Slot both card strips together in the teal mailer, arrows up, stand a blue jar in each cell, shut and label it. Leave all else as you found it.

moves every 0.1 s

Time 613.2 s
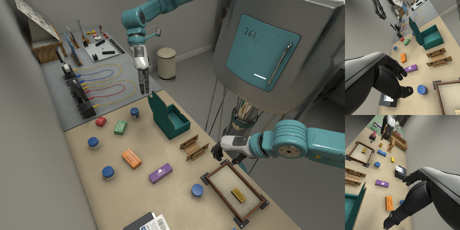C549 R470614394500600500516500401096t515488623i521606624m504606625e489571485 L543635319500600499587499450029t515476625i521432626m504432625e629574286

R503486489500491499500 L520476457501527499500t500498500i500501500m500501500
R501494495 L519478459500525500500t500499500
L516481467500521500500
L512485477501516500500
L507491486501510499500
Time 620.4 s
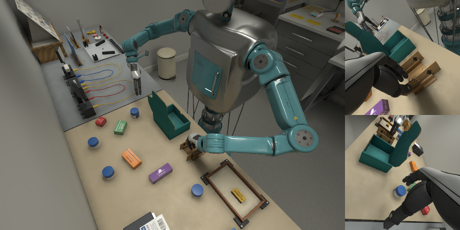C549 R447673457500600500516500401096t515488623i521606624m504606625e466632547 L524691363500600500557500418016t515469624i521439626m504437625e605634339

L499517501t500496500i500507500m500505500
L500515500t500496500i500507500m500506500
L501509500t500495500i500506499m500506500
Lt500495500m500506500
Lt500495500m500505500
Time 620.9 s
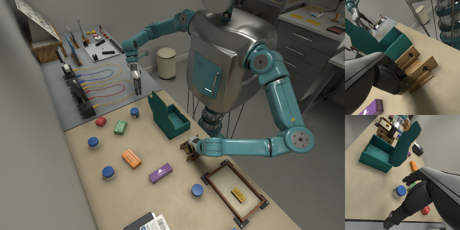C549 R447673457500600500516500401096t515488623i521606624m504606625e466632547 L524697363500600500556499417001t516463625i521448626m504446626e604637340

Lt500497499i500504499m500501499
Lt500491497i499508497m500502498
Lt501485494i499512495m500504497
L499496500t501484493i499512494m500505497
L499491500t501484494i498513495m500505498
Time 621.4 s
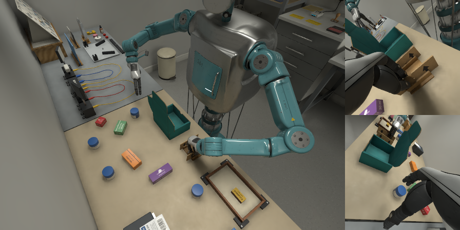C549 R447673457500600500516500401096t515488623i521606624m504606625e466632547 L523696363500600499556499417000t516462624i522449625m504448624e604637340

L500485499
L501479500
L500471501501499500500t502484494
L499466505501497500500
L497465518500490500500
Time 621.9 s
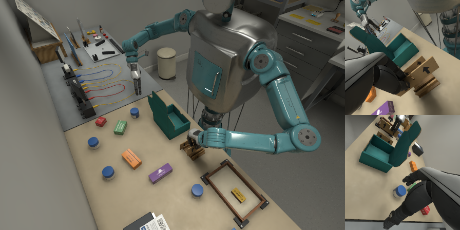C549 R447673457500600500516500401096t515488623i521606624m504606625e466632547 L523682365500600500559500419000t515462624i519449626m504448625e605632338

L493469532500481500500
R500500501 L488478541500476500500
L483487545500474500500
L476490545501472500500
L471490543501472500500
